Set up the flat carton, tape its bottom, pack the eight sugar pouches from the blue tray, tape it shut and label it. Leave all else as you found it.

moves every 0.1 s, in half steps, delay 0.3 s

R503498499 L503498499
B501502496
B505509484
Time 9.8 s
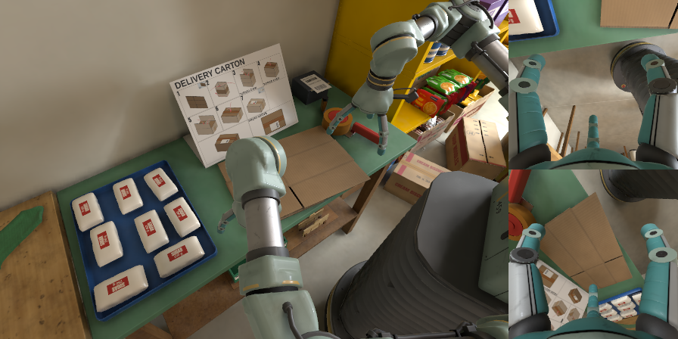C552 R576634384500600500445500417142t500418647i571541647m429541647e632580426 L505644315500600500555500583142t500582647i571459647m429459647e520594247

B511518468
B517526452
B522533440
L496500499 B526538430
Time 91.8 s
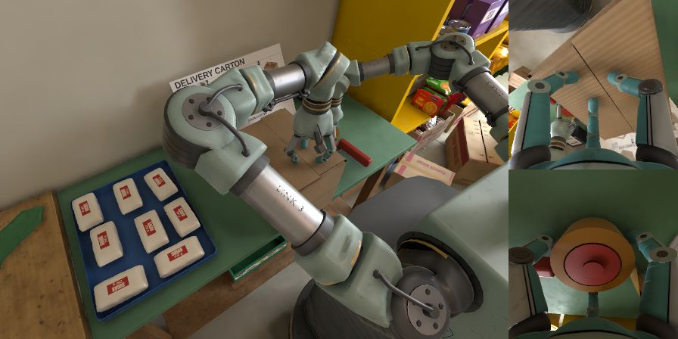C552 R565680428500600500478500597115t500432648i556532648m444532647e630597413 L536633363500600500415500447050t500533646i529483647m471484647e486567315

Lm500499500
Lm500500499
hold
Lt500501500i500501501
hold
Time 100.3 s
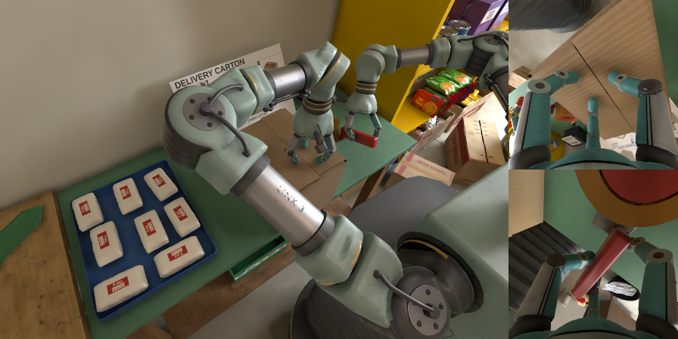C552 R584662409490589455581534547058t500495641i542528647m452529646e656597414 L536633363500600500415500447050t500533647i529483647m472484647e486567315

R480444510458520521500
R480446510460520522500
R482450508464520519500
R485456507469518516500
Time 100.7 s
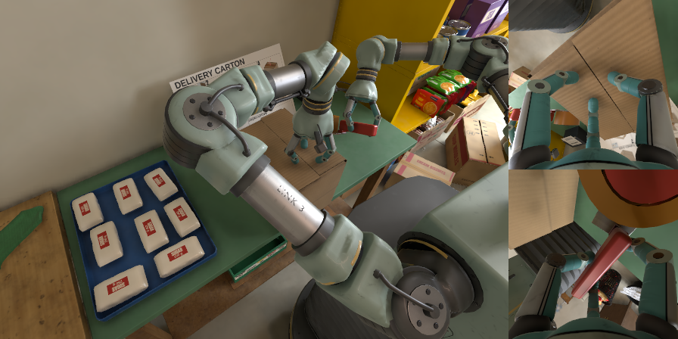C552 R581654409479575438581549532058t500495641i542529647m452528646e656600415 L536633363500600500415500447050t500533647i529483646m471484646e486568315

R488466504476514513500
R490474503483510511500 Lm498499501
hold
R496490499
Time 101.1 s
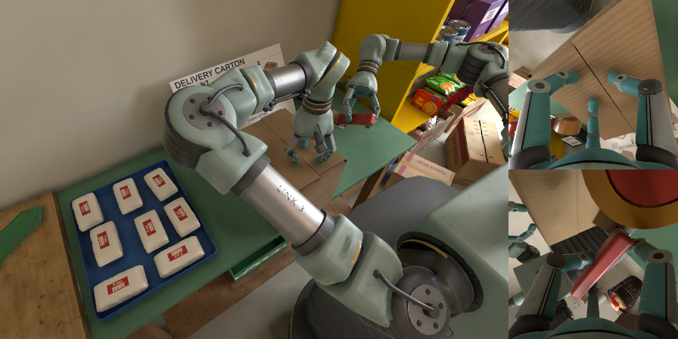C552 R577646411465558426578561512058t500495641i541530647m451527646e657604415 L536633363500600500415500447050t500533647i529483646m471484646e486568315

R499492497501502503500
hold
Lt500498500
Li501501501
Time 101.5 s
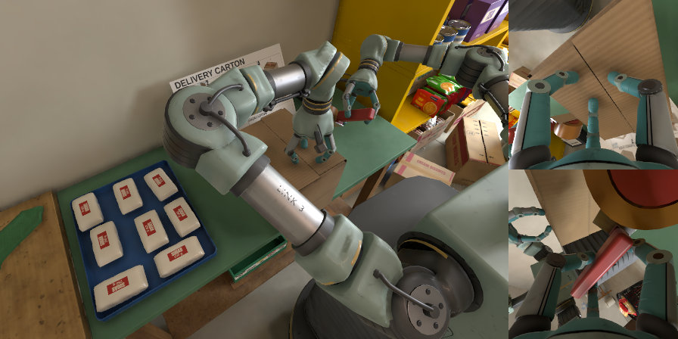C552 R576643411460550424576565503058t500495641i541530647m451527646e657606415 L536633363500600500415500447050t500533647i529483646m471484646e486568315

R497490497501502503500
R483460490492510510500
R464424481482518515500e509496499
R450394474474526520500e513498500
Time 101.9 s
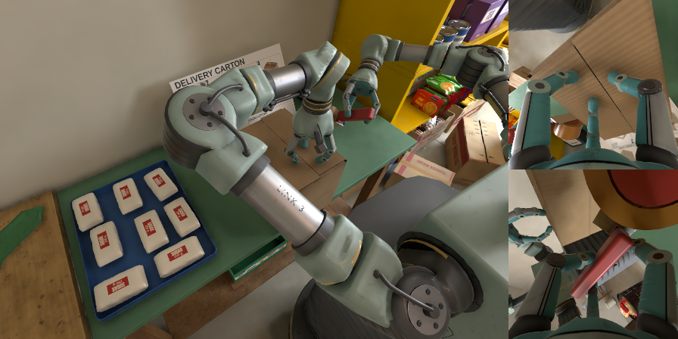C552 R576643411459551424576565503058t500495641i541530647m451527646e657606415 L536633363500600500415500447050t500533647i529483647m471484647e486567315

R442378471469530523500e516496497 Le499504504
R440372472467532522500e513498500
R441370475467530520500e509496499
R441366481467528514500e498484499 Lt500499499
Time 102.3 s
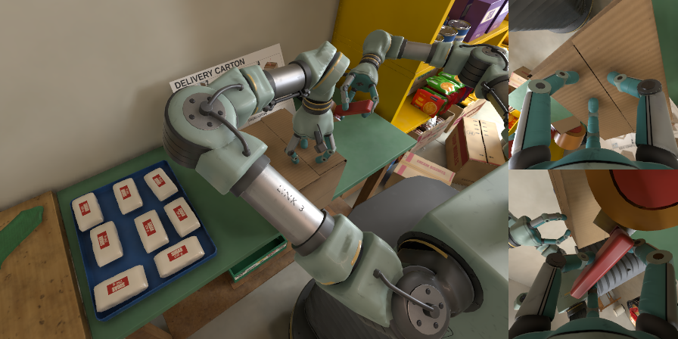C552 R571632409449540424571569489058t500496641i541531647m451527646e659606415 L536633363500600500415500447050t500533647i529484647m471484647e486567315

R441362487471524509500e483468500
R442358490473522503500 Li501501500
R441354492474522501500
R439358493474522501500
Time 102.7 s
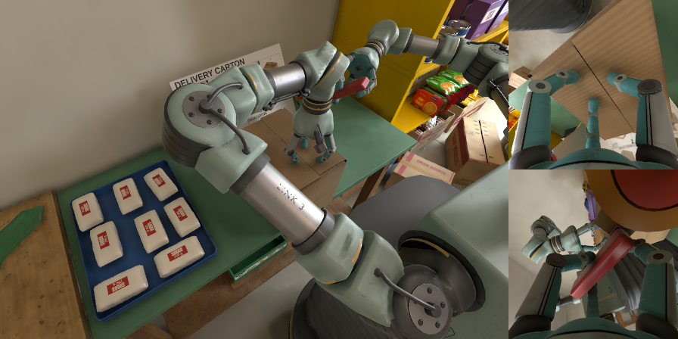C552 R561612406435521427561571466058t500496641i541531647m451527646e661604414 L536633363500600500415500447050t500533646i529484647m471484647e485567315

R434364494474522501500
R424380494473520499500
R411398494473520499500 Lt500500501
R392426493472518494500
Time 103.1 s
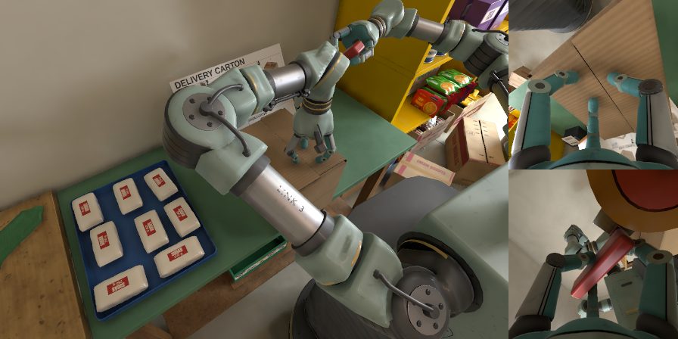C552 R551591405427511433556565449058t500496641i541531647m451527646e658597414 L536633363500600500415500447050t500532646i529483647m471484647e486567315

R377450494471516492500e399470492
R362470493470516489500
R356484493470514489500
R362492495474514491500 Lm499498500
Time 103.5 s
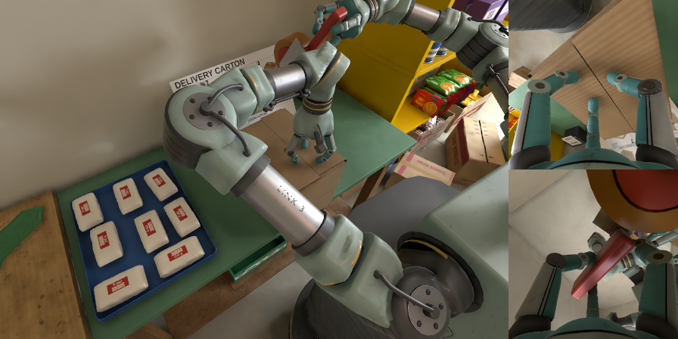C552 R537575405420503440552555434058t500496640i541531647m451527647e649591414 L536633363500600500415500447050t500533647i529484647m471484647e486567315

R374494495477512492500 Lt500501500
R404496495483510494500
R434496495487508495500 Lm499499501
R465496496
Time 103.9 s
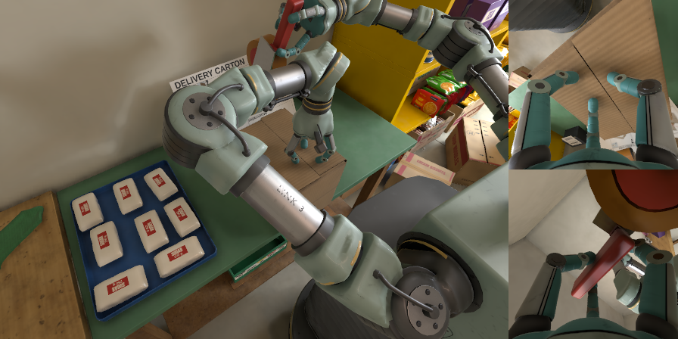C552 R515573404416499445550540423058t500496640i541531647m451527647e631588411 L536633363500600500415500447050t500532647i529483647m471483646e486567315

hold
Lt500502501
hold
hold
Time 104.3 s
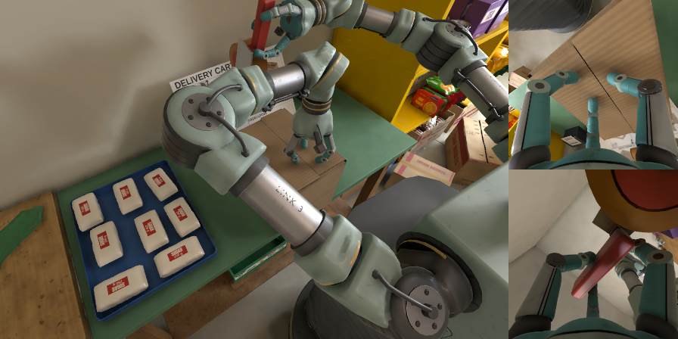C552 R504573404414498448548532419058t500496640i541531647m451527647e620588408 L536633363500600500415500447050t500532646i529483646m471483646e486567315

hold
hold
Lt500502501
R503498497500500500500
Li500501501
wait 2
Lt500503501
Lt500503500
hold
